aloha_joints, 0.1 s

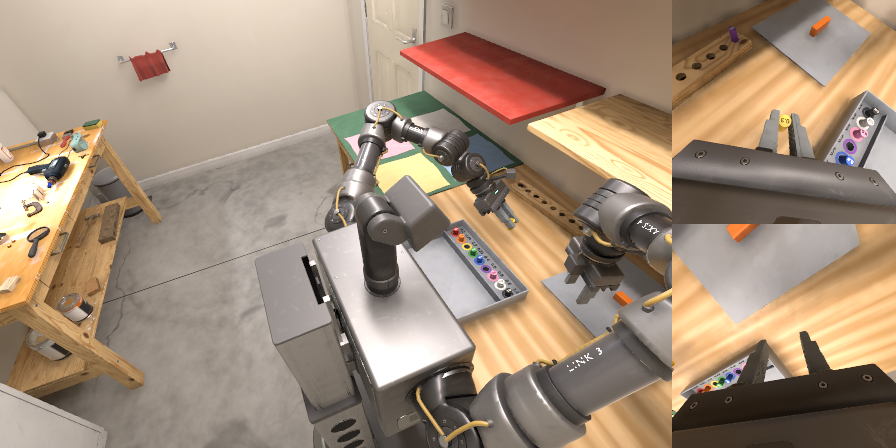R joints 137 9 -123 106 -54 38 -154, 475 -90 147, 0 0 -100, -34 -94 0, 44. L joints 114 54 -114 121 -33 3 -79, 537 181 92, 36 -63 -69, -87 -50 0, 14. Torso joints 553. Base. Camera -78 -355 860, 13 71 -70, 93 -33 -16
[1.995, 0.937, -1.997, 2.114, -0.572, 0.049, -1.385, 0.13, 2.396, 0.158, -2.142, 1.856, -0.938, 0.671, -2.687, 0.40, 0.553, 0.000, 0.000, 0.000]

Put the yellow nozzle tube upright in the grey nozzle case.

[2.007, 0.997, -1.995, 2.123, -0.583, 0.198, -1.527, 0.09, 2.396, 0.157, -2.142, 1.855, -0.938, 0.671, -2.687, 0.40, 0.553, 0.000, 0.000, 0.000]
